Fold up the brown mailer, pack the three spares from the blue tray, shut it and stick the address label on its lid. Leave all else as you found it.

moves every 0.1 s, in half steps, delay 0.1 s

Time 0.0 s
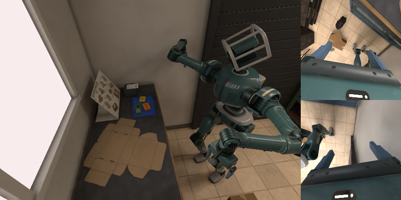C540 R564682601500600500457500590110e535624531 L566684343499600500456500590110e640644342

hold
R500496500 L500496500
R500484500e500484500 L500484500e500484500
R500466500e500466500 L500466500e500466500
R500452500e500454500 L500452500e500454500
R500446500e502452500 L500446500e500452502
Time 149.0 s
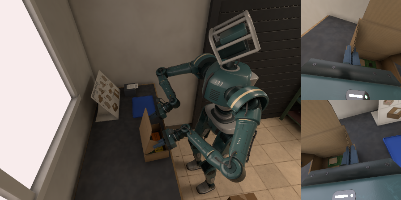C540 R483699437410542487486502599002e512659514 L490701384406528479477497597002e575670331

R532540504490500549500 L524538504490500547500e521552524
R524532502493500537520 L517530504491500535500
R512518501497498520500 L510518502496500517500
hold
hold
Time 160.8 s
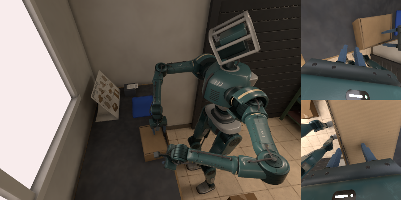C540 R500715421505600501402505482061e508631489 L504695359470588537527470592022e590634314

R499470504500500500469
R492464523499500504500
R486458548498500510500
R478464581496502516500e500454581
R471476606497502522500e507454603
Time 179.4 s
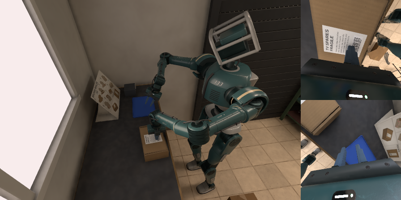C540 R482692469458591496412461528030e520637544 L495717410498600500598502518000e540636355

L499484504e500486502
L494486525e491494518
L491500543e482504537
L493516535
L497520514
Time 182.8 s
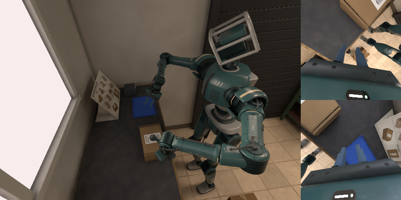C540 R482692469458591496412461528030e520637544 L507691359500598519580488559030e576627320

done
